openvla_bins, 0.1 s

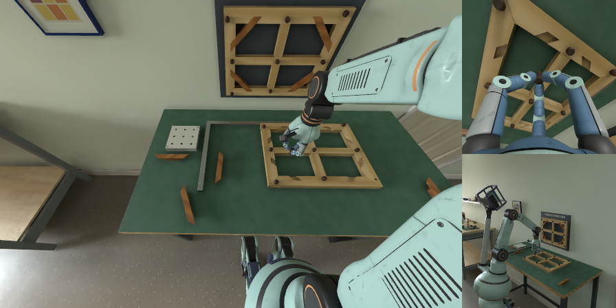R 232 -19 578, -1 55 84, 1 -84 55, 10, tips 0 -14 146, 11 7 146, -11 6 145. Base. Camera 560, 0 -55 -83

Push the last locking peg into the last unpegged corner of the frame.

149 133 125 128 128 128 0 128 128 128 128 128 128 128 128 128 128 128 128
